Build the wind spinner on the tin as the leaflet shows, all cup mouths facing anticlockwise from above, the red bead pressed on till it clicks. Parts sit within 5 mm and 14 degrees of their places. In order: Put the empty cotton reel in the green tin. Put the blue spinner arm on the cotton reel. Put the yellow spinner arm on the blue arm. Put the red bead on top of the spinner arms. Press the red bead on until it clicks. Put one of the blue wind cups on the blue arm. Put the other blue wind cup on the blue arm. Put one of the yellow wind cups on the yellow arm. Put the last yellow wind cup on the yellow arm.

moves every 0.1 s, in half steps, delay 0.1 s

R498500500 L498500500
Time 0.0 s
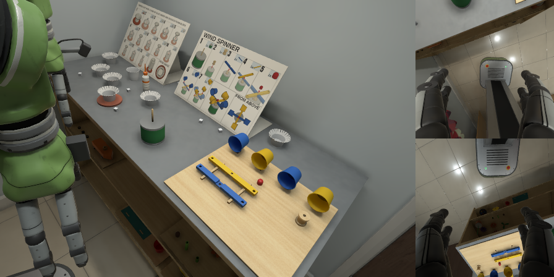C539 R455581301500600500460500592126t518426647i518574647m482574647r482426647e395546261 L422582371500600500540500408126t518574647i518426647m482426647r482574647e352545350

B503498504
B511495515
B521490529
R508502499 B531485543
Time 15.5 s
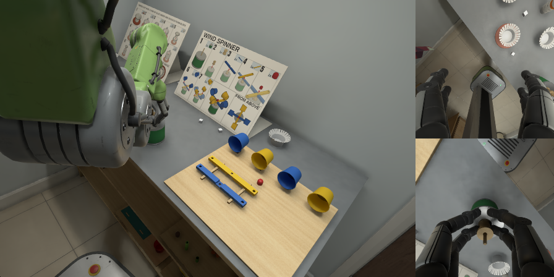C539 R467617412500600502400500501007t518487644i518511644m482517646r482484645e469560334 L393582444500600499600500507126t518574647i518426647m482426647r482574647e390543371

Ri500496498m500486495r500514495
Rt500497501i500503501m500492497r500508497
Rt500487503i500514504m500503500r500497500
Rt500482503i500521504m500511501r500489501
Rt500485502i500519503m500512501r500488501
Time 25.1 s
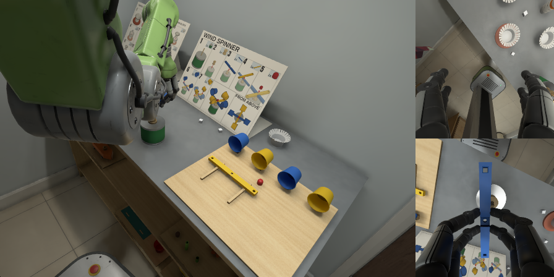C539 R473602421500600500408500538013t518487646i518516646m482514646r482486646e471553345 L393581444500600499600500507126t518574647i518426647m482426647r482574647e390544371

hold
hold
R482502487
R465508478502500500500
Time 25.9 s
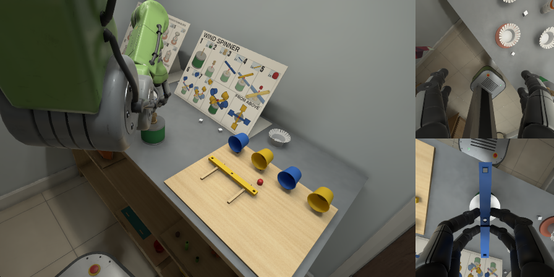C539 R467606417500600501408500538013t518487646i518516646m482514646r482486646e469556341 L392581444500600499600500507126t518574647i518426647m482426647r482574647e390544371

R502520498
R501520496
R501516496
R500514498
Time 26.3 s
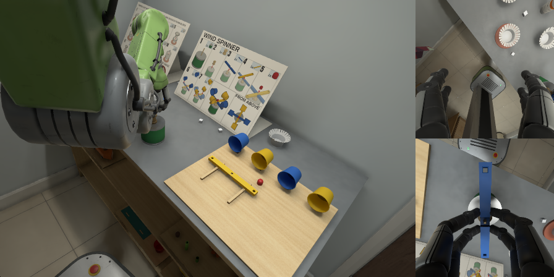C539 R467611417500600500408500538013t518487646i518516646m482514646r482486646e469558340 L393582444500600499600500507126t518574647i518426647m482426647r482574647e390544371

R500510498
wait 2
Rt500507497i500489496m500487495r500512495
Rt500502499i500496499m500496499r500504499
Rt500499500i500501500m500501500r500499500
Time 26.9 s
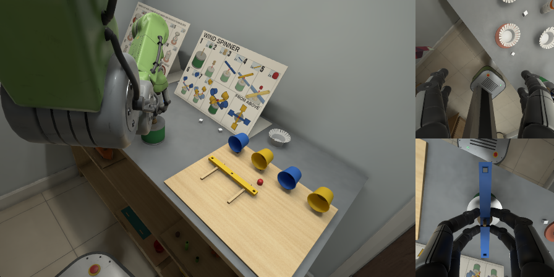C539 R467612417500600501408500538013t518486646i518516646m482515646r482485646e469558340 L393582444500600499600500507126t518574647i518426647m482426647r482574647e390544371

Rt500499500m500501500r500499500
Rt500499500i500502500m500502500r500499500
Rt500498500i500502500m500502500r500498500
Rt500494500i500506500m500506500r500494500
Rt500492500i500508500m500508500r500492500
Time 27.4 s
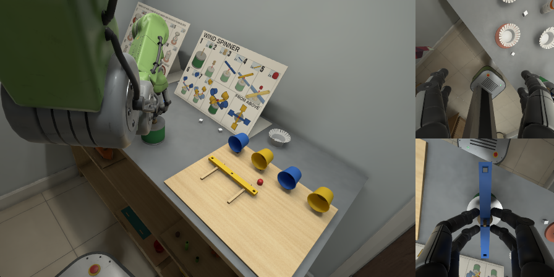C539 R467612417500600501408500538019t518483646i518519646m482518647r482483647e469559340 L393582444500600499600500507126t518574647i518426647m482426647r482574647e390544371

Rt500493500i500505500
hold
R501494496
R501478496
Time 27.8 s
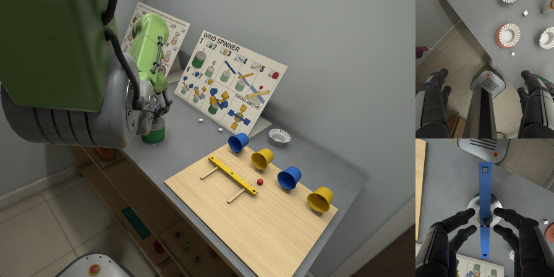C539 R467612417500600501408500538033t518475646i518524646m482525647r482476647e469559340 L393582444500600499600500507126t518574647i518426647m482426647r482574647e390544371

R503458496
R519446487500494500500
R539448472500486500500
R560466458500476500500
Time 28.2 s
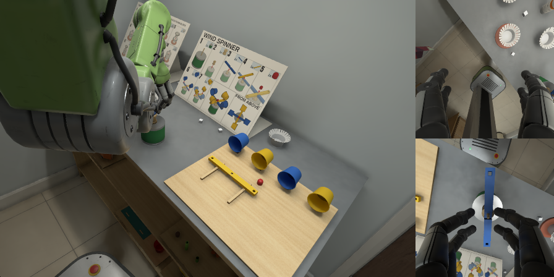C539 R470603416500600501406499535033t518475646i518524646m482525647r482475647e469557340 L393582444500600499600500507126t518574647i518426647m482426647r482574647e390544371

R574484450498468500500
R580494447498464498500
R583498446498462498500
R581500445498462500500
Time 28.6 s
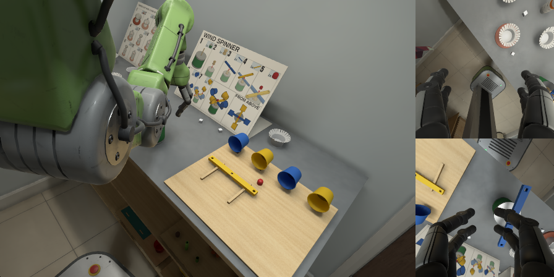C539 R486600405500600501401500512033t518475646i518524646m482525647r482475647e474556332 L393581444500600499600500507126t518574647i518426647m482426647r482574647e390544371

R580502447498462500500
R580504447498464498500
R578504447498464498500
R578506447500462498500
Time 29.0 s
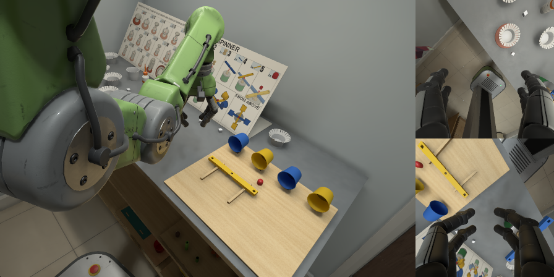C539 R503600394500600501401500484033t518475646i518524646m482525647r482475647e478556324 L393582444500600499600500507126t518574647i518426647m482426647r482574647e390544371

R580510447500462498500
R578516447498464500500
R574524448498464500500
R569538453498464498500
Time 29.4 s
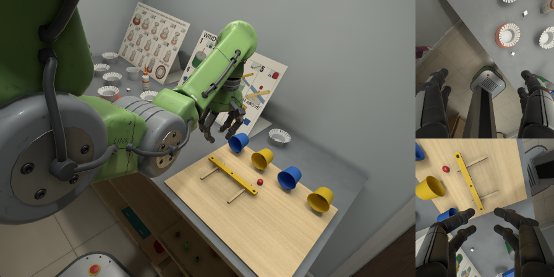C539 R520603383499600501410499457033t518475646i518524646m482525647r482475647e481556318 L393581444500600499600500507126t518574647i518426647m482426647r482574647e390544371

R562552458500464498500
R546564470500466498500
R528568481500470498500
R512558490500482498500
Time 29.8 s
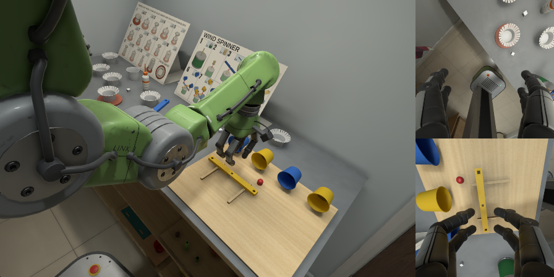C539 R532616375499600500424499435033t518475646i518524646m482525647r482475647e484558315 L393581444500600499600500507126t518574647i518426647m482426647r482574647e390544371

R503542496
R498522498
R498506500
hold
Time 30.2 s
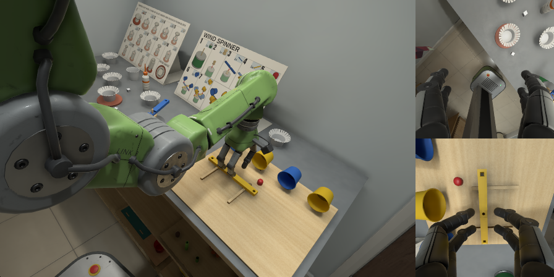C539 R534623374500600500428500431033t518475646i518524646m482525647r482475647e484561315 L393581444500600499600500507126t518574647i518426647m482426647r482574647e390544371

hold
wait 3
R500522502
R501542504500498498500
R502544502
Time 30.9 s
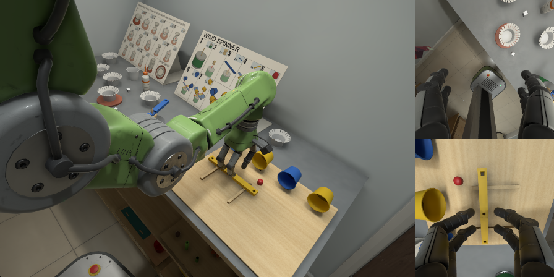C539 R533625375500600500428500431033t518475646i518524646m482525647r482475647e484562315 L393581444500600499600500507126t518574647i518426647m482426647r482574647e390544371

R500534498
R500518498
hold
R498498498500500500500
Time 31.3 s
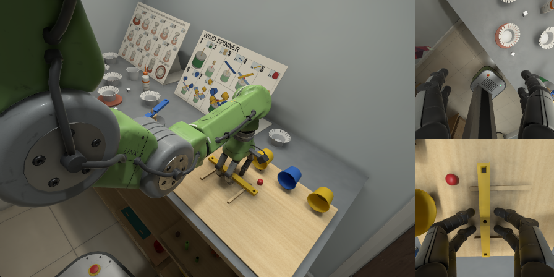C539 R534633375500600500428500430033t518475646i518524646m482525647r482475647e485563316 L393582444500600499600500507126t518574647i518426647m482426647r482574647e390544371

hold
hold
R500500498
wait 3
Rt500504500i500496500m500495500r500505500
hold
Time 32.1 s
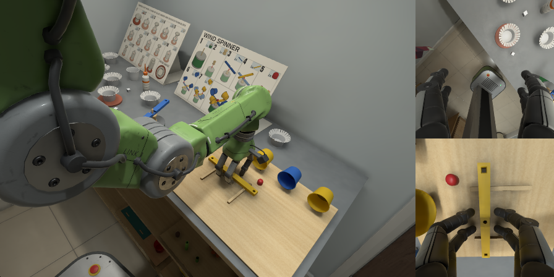C539 R534633375500600500428500430033t518475646i518524646m482525647r482475647e485563316 L393581444500600499600500507126t518574647i518426647m482426647r482574647e390544371

Rt500504500i500496500m500495500r500505500
Rt500504500i500496500m500495500r500505500
Rt500504500i500496500m500495500r500505500
Rt500504500i500496500m500495500r500505500
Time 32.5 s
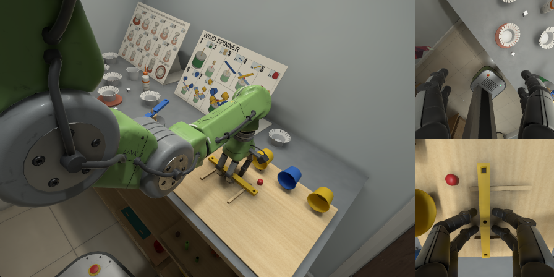C539 R534633375500600500428500430024t518480646i518520646m482519647r482481647e485563316 L393581444500600499600500507126t518574647i518426647m482426647r482574647e390544371

Rt500504500i500496500m500495500r500505500
Rt500504501i500496501m500499500r500503500
Rt500499500i500499500m500498499r500502499
Rt500503498i500494497m500491497r500508497
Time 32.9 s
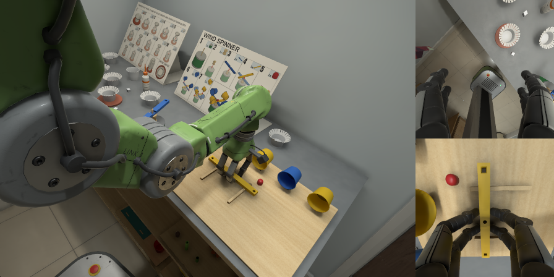C539 R534633375500600500428500430016t518485647i518516647m482516647r482485647e485563316 L393581444500600499600500507126t518574647i518426647m482426647r482574647e390544371

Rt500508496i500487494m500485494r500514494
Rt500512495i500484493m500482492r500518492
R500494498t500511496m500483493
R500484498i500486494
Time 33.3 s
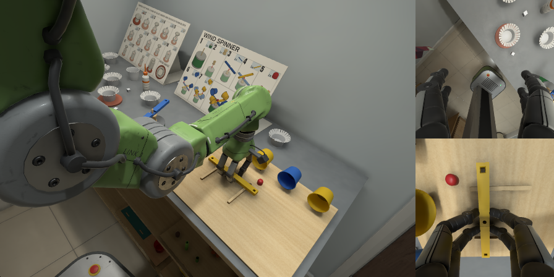C539 R534633375500600500428500430013t518485646i518515646m482514646r482485647e485563316 L393582444500600499600500507126t518574647i518426647m482426647r482574647e390544371

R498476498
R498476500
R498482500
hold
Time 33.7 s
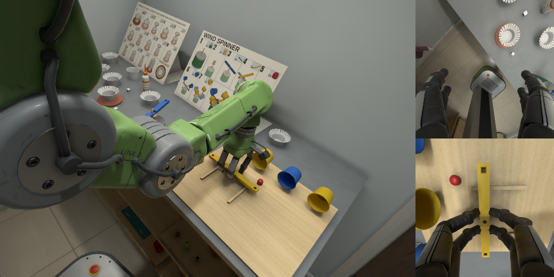C539 R534629375501600500428501430013t518486646i518515646m482514646r482486646e484563315 L393581444500600499600500507126t518574647i518426647m482426647r482574647e390544371

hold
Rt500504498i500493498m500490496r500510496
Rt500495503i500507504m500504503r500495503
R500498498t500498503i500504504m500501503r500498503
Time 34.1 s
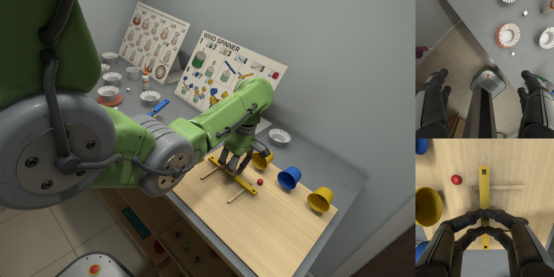C539 R534628375500600500428500430000t518493643i518505642m482506644r482494643e484562316 L393582444500600499600500507126t518574647i518426647m482426647r482574647e390544371

Ri500502504r500499503
Rt500503501m500497501r500502501
Rt500496500i500504500m500506500r500495500
Rt500490500i500510500m500512500r500489500
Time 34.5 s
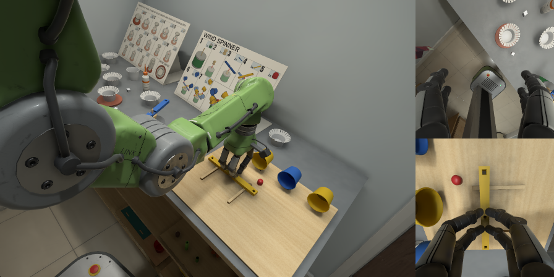C539 R534628375500600500428500430001t518492646i518509647m482507647r482492647e484562316 L393581444500600499600500507126t518574647i518426647m482426647r482574647e390544371

Rt500485500i500515500m500517500r500484500
Rt500488500i500513500r500487500
Rr500492500
Rt500498500
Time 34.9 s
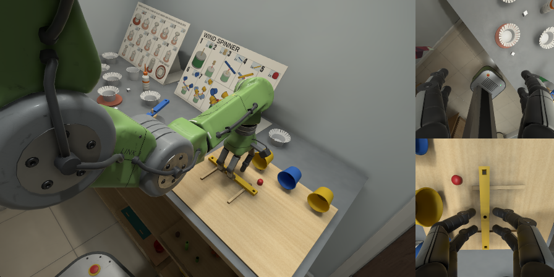C539 R534628375500600500428500430031t518476646i518523647m482523647r482477646e485562316 L393581444500600499600500507126t518574647i518426647m482426647r482574647e390544371

R500502498i500501500
R500510498
R500518498
R498520498
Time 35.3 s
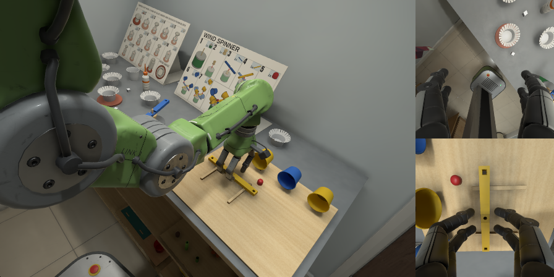C539 R534630375500600500428500430034t518475646i518525646m482525647r482475646e485563316 L393581444500600499600500507126t518574647i518426647m482426647r482574647e390544371

R498518498
R498510498
hold
hold
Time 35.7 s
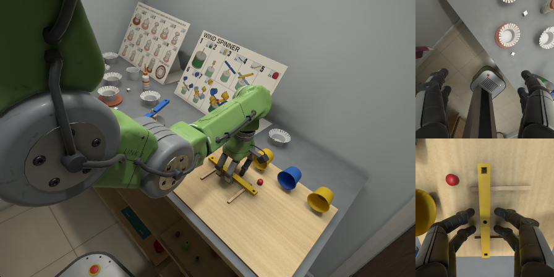C539 R534633375500600500428500430034t518475646i518525646m482525647r482475646e485563316 L393581444500600499600500507126t518574647i518426647m482426647r482574647e390544371

hold
hold
R500500500
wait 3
Rt500505500i500495500m500495500r500505500
hold
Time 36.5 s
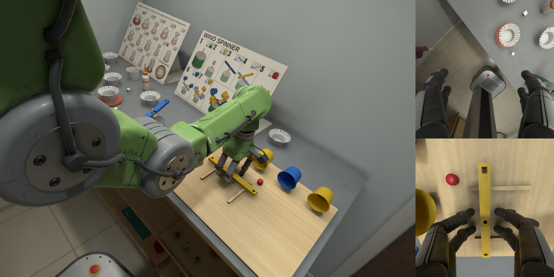C539 R534633375500600500428500430034t518475646i518525646m482525647r482475646e485563316 L393581444500600499600500507126t518574647i518426647m482426647r482574647e390544371

Rt500505500i500495500m500495500r500505500
Rt500505500i500495500m500495500r500505500
Rt500505500i500495500m500495500r500505500
Rt500505500i500495500m500495500r500505500
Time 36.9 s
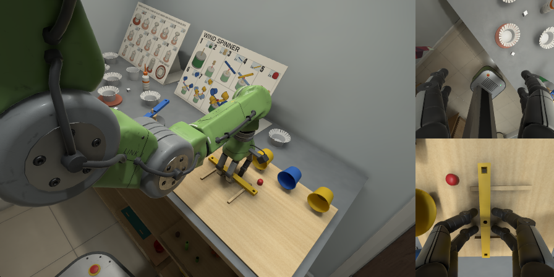C539 R534633375500600500428500430022t518482646i518519647m482519647r482481647e485563316 L393581444500600499600500507126t518574647i518426647m482426647r482574647e390544371

Rt500505500i500495500m500495500r500505500
Rt500499500i500499500m500499500r500505500
Rt500504499i500494498m500493498r500506498
Rt500508496i500488495m500487494r500511495
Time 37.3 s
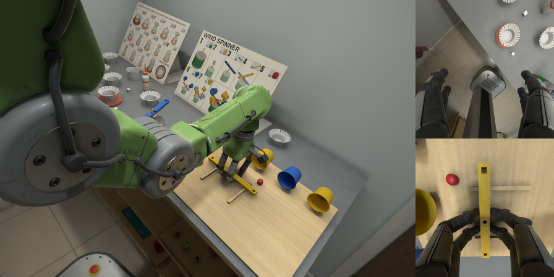C539 R534633375500600500428500430016t518485647i518516647m482516647r482485647e485563316 L393581444500600499600500507126t518574647i518426647m482426647r482574647e390544371

Rt500512495i500483493m500482492r500516493
Rr500516493
R500492498
R500484498
